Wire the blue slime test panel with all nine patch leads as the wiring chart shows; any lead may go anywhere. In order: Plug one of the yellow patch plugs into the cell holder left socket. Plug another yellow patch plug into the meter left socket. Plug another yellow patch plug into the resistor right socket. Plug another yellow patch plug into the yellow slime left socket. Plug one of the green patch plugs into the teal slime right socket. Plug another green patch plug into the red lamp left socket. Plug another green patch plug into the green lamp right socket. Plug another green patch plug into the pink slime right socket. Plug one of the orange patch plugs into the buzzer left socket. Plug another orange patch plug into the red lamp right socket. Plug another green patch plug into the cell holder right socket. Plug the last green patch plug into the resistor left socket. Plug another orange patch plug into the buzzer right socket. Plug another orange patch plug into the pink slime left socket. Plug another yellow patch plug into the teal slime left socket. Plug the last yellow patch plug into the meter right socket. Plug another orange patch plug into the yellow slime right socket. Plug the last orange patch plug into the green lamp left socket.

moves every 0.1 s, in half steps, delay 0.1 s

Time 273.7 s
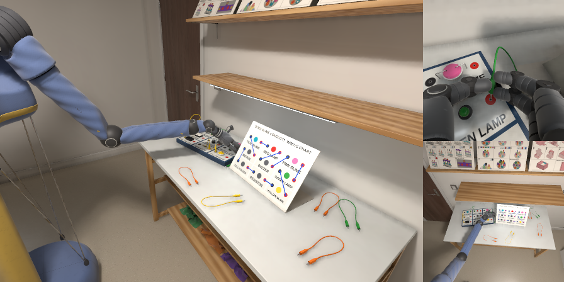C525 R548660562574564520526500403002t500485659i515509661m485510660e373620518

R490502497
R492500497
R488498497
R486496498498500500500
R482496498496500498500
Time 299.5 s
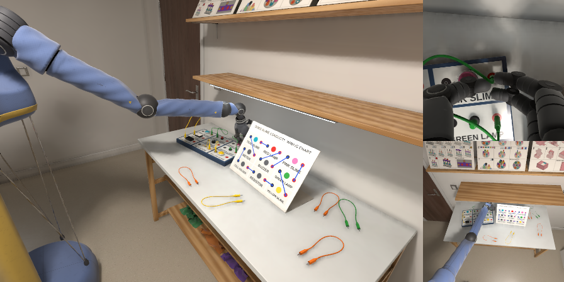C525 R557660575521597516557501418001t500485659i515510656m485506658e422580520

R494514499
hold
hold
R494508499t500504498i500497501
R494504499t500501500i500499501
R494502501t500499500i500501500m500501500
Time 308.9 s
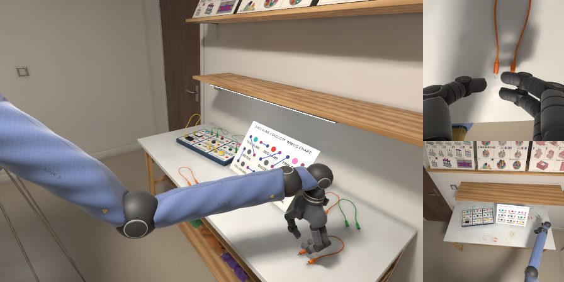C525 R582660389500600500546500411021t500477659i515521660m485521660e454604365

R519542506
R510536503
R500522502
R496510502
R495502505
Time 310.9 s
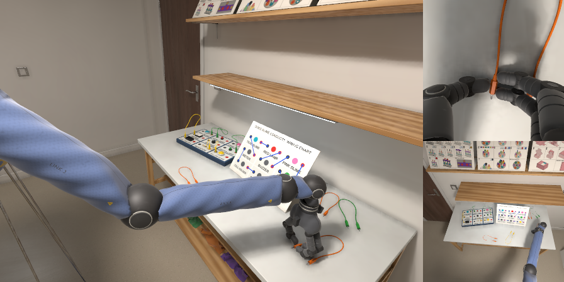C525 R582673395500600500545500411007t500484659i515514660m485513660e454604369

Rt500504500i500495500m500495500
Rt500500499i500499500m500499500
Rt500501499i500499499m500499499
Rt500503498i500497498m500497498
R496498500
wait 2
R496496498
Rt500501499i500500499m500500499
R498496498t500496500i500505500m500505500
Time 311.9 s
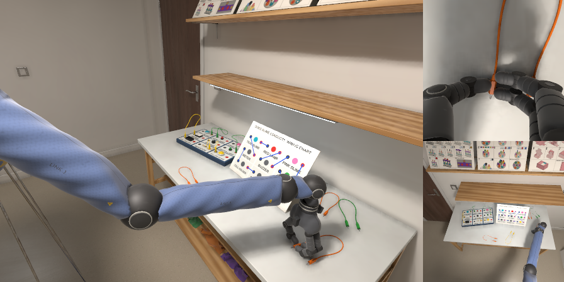C525 R582673395500600500545500411004t500485658i515512660m485512660e454604369

Rt500493500i500509500m500509500
R498492498t500493501i500509501m500509501
R496488498t500495501
R490476497t500498500m500502500
R485464490i500501500
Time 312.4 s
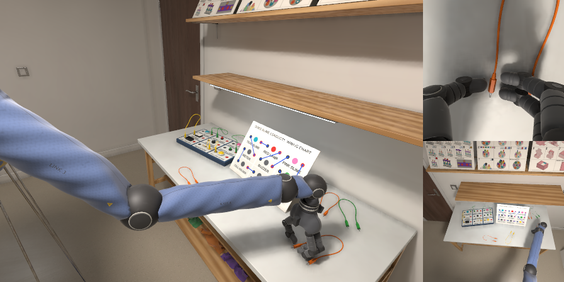C525 R582671395500600500545500411021t500478659i515521660m485521660e453604368

R488452469
R496448450
R500456454
R500470470
R500484486498500500500
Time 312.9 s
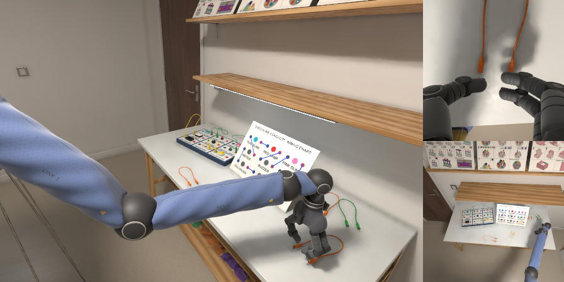C525 R581660385500600500545500411021t500477658i515521660m485521660e452606363

hold
hold
R496494500
hold
hold
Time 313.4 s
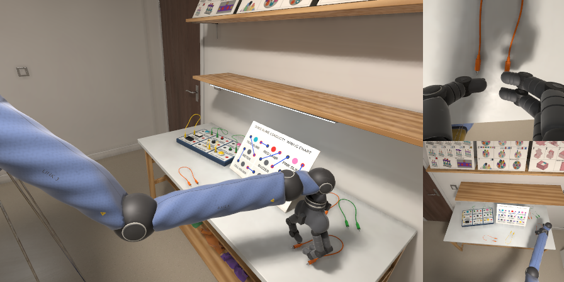C525 R581660384500600500545500411021t500477658i515521660m485521660e452606362

R498496500
hold
R498496502
R498496504
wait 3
R497504512500504500500
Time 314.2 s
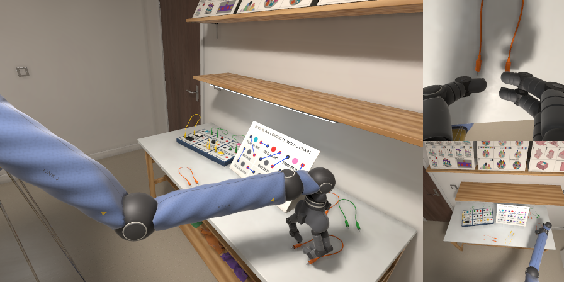C525 R581660385500600500545500411021t500477658i515521660m485521660e452606362

R499514526500508500500
R503524542500512500500
R505532546502514498500
R502534536502510498500
R498532520500506498500
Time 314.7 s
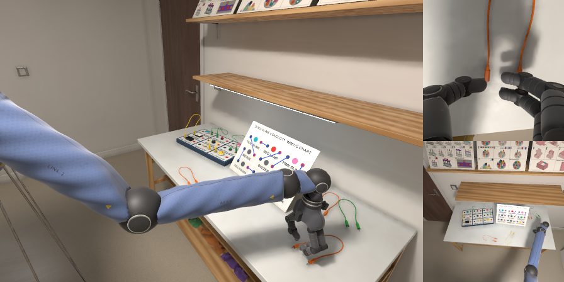C525 R582667394500600500537500407021t500477658i515521660m485521660e454604368

R497524508
R496516502
R498510500
R498506500
hold
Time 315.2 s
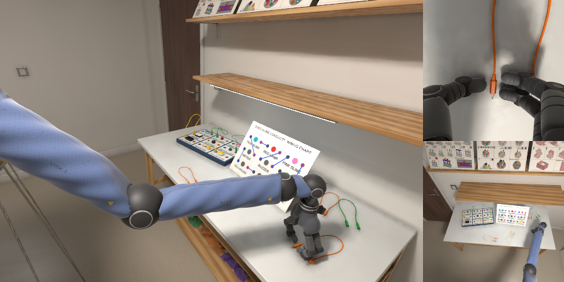C525 R582673395500600500535500406021t500477658i515521660m485521660e454603370

hold
Rt500505500i500495500m500496500
hold
Rm500496500
Rt500503501i500495501m500496501
Rm500496501
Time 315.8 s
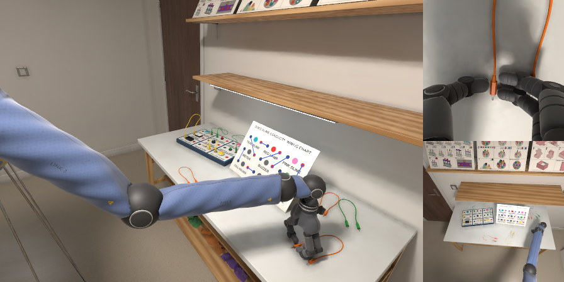C525 R583673395501600500535500406013t500482658i515517660m485517659e454603370

Rt500503500i500495500m500496500
R496498500t500504500i500495500m500495500
Rt500504500i500495500m500495500
Rt500499500i500499500m500499500
R496498498t500502499i500497499m500498499
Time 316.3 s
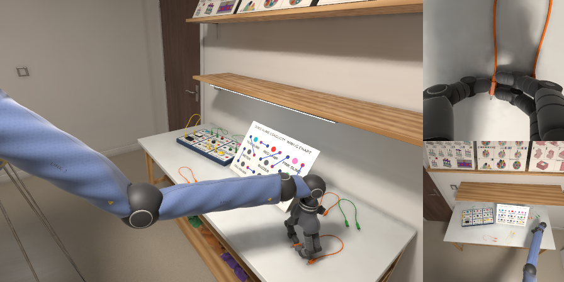C525 R583673396501600500535500406005t500484659i515511661m485512660e454603370

Rt500504498i500497498m500497498
Rt500504498
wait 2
R496490500
R496480498
R496462498500502498500
R494444499501502494500
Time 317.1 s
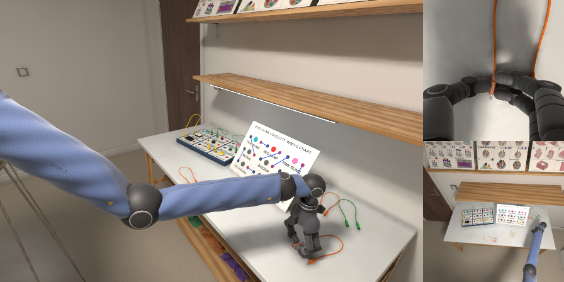C525 R582671395501600500535500406003t500486658i515510660m485511660e453604369

R492420499501502488500
R487398495502502484500t500504498i500496498m500497498
R483380492506502479500m500496498
R478370488507502475500
R472366485509502471500t500505498
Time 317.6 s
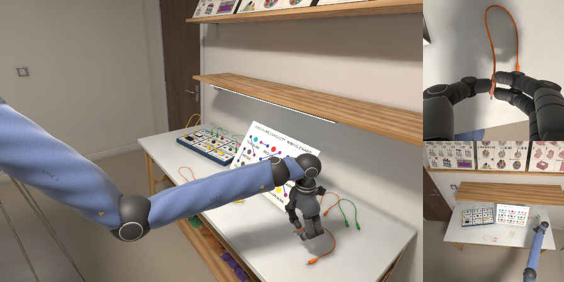C525 R580646394516599503533497406002t500486658i515510660m485511659e445612362

R468364484512500468500
R466364482514498468500m500496499
R465364480514498466500
R465364478514498466500
R463364480514498466500
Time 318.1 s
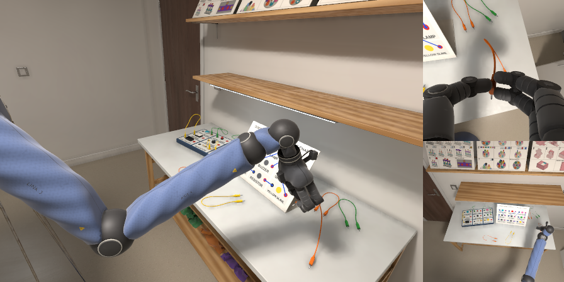C525 R572610389545588514533499406002t500486659i515510660m485511660e433620363

R465368480514498466500
R468376482512498468500e473502578
R472394483511498473500e479494579
R476414487509498477500
R485438490506500483500
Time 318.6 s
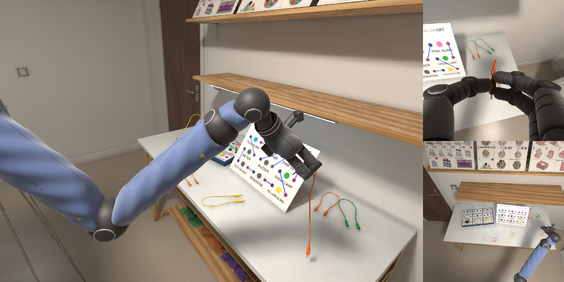C525 R565580385565572524535500406002t500486659i515510660m485511660e427621377

R489458495503500490500
R494478497501500494500
R496490498
hold
hold
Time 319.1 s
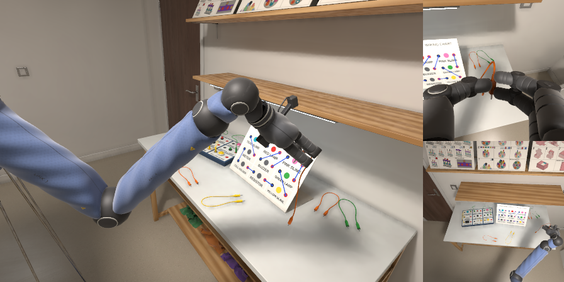C525 R563571383571565527535501406002t500486659i515510660m485511660e425619385

hold
hold
hold
R494496501
hold
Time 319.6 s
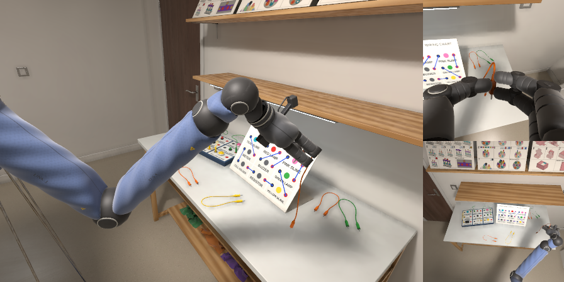C525 R563571383571564527535500406002t500486659i515510660m485511660e425619385

hold
hold
hold
B500499505
B499498513
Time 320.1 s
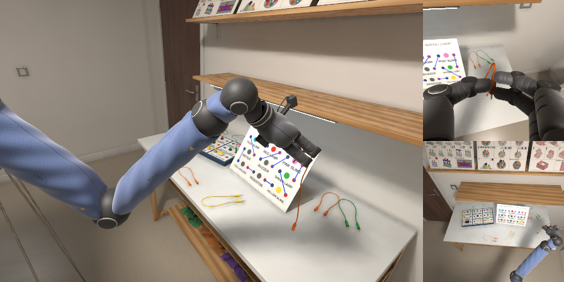C525 R563571384571564527535500406002t500486659i515510660m485511660e425619385

B497497523
B497495532
R496494500 B496494541
B495493550
B495491557
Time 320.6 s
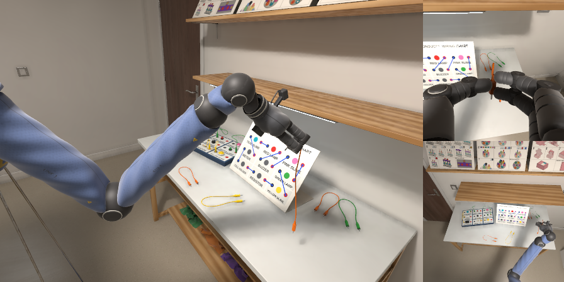C525 R562571409568565535546500411002t500486659i515510660m485511660e425619397

B494490564
B494489570
B494488575
B493488578
R496496500 B493488580
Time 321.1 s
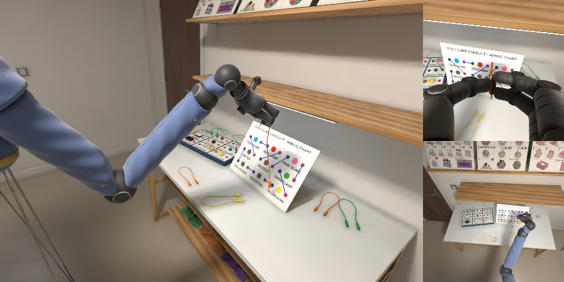C525 R549571465557565551567500426002t500486659i515510660m485511660e419619419

B493487582
B493487583
B493488581
B493488579
B493488576
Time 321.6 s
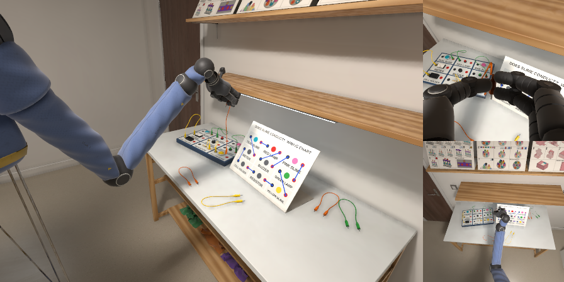C525 R516571524539565566586500449002t500486659i515510660m485511660e406619441

B493489571
B494490565
B495491560
B495492552
B496494544
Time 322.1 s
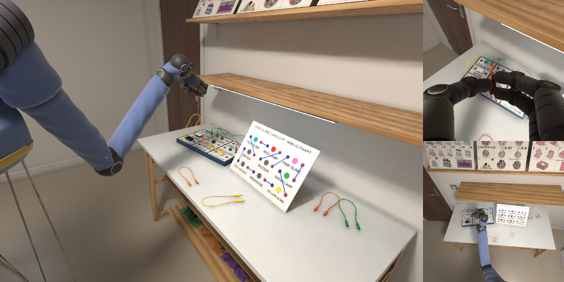C525 R476571564522565573596500472002t500486659i515510660m485511660e392619455

B497495535
B497496526
B498497516
B500499507
hold
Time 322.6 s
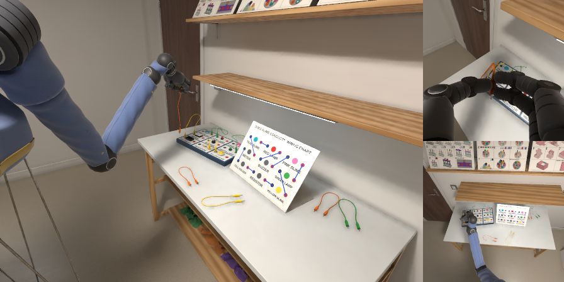C525 R458571576514565575598500481002t500486659i515510660m485511660e386619460

hold
hold
hold
Rt500505497i500497499m500496498
hold
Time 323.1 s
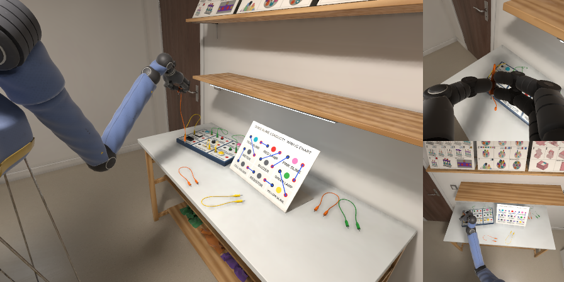C525 R457571577514564575598500482002t500486659i515510660m485511660e385619460

hold
hold
hold
hold
hold
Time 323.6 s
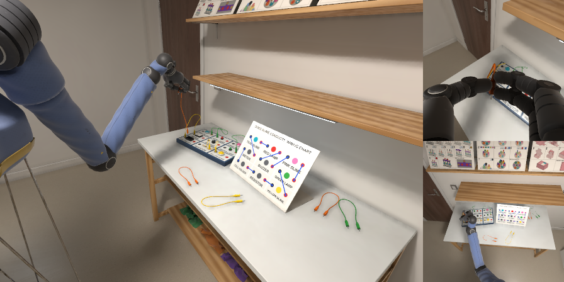C525 R458571577514564575598500482002t500486659i515510660m485511660e385619460

hold
hold
hold
hold
hold
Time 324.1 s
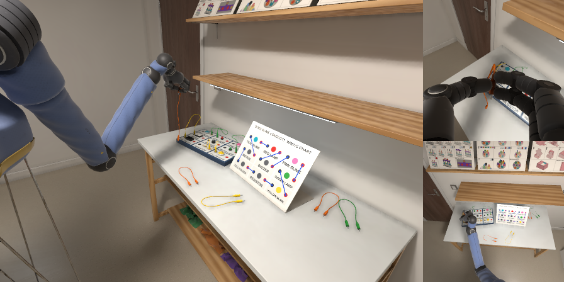C525 R458571577514564575598500482002t500486659i515510660m485511660e385619460

hold
hold
hold
hold
hold
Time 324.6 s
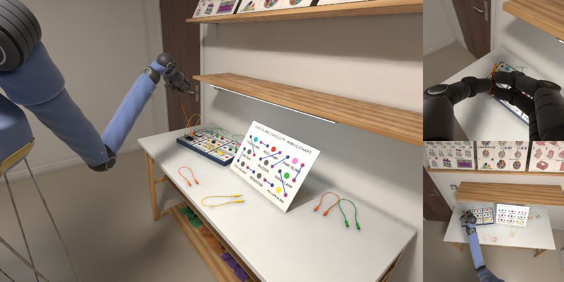C525 R458571577514564575598500482002t500486659i515510660m485511660e385619460

hold
hold
hold
hold
hold
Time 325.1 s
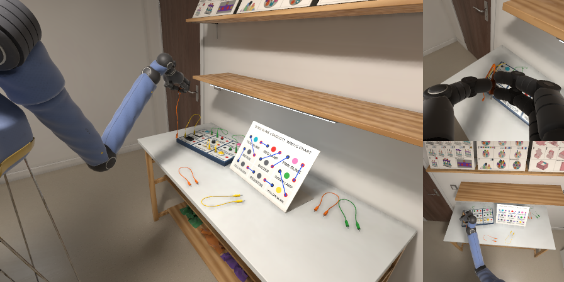C525 R458571577514564575598500482002t500486659i515510660m485511660e385619460

hold
hold
hold
hold
hold
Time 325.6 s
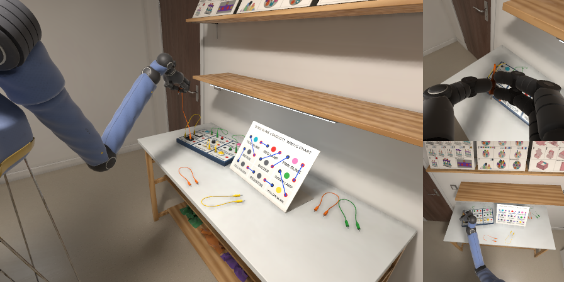C525 R458571577514564575598500482002t500486659i515510660m485511660e385619460

R490496501500504500500
R483498506498508500500
R475500507498510500500
R470500506498512502500
R464498500498516502500
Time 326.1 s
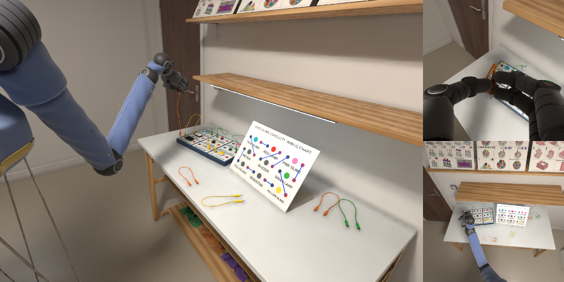C525 R455571578518566573597500476002t500486659i515510660m485511660e396622454

R463496494498516500500e620498455
R462496488498516500500e615486464
R462496486500516502500e610474475
R462496484500516502500e609464483
R462494484500516502500e602454492
